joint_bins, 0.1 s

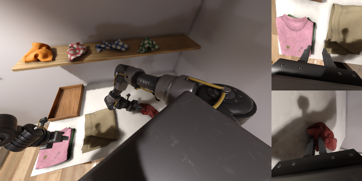R joints 75 -2 -148 76 -78 15 18, 373 -305 805, -36 -67 -65, -31 -57 76, 12. L joints 89 37 -112 118 -65 -18 -41, 454 230 933, 12 -6 -99, -49 -87 0, 40. Torso joints 833. Base. Head -38 52. Camera 109 -46 1522, 49 -38 -79, -62 -79 0

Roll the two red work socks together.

127 128 128 127 128 128 128 19 128 128 128 128 128 128 128 92 128 128 128 128 128 128
